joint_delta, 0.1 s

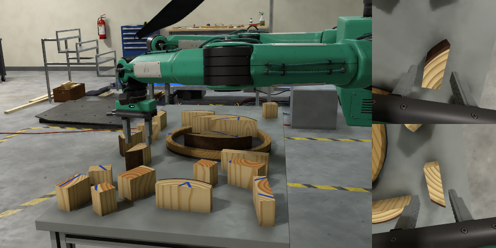R joints 89 13 -83 51 -96 94 -54, 778 -118 108, 1 -1 -100, 100 1 1, 50. L joints 95 38 -100 76 95 -84 -58, 705 277 75, 0 0 -100, 99 -10 0, 57. Torso joints 570. Camera 243 1321 441, 28 -92 -27, -96 -28 -3

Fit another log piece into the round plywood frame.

R500500500500500500500500 L490496490501497517504500
